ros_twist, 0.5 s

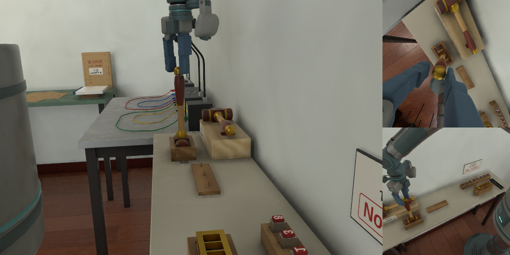R 709 -2 1078, -1 -1 -100, -23 -97 1, 36. Base. Camera -140 -510 1155, 84 48 -24, 49 -87 -3

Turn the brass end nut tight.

twist: {linear: {x: -0.001, y: -0.001, z: 0.001}, angular: {x: 0.00, y: 0.00, z: 0.00}}
gripper: {position: 0.021}
cmd_vel: {linear: {x: 0.000, y: 0.000}, angular: {z: 0.000}}
